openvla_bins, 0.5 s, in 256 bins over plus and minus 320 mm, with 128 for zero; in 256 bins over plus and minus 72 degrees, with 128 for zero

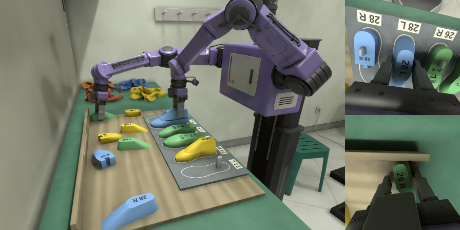R -356 -1 1022, -16 94 30, -50 -34 79, 54. L 26 -10 952, 0 93 37, 32 36 -88, 44. Base. Camera 1249, 1 -92 -38

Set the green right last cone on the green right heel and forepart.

128 128 128 128 128 128 81 128 129 129 128 128 128 91 128 128 128
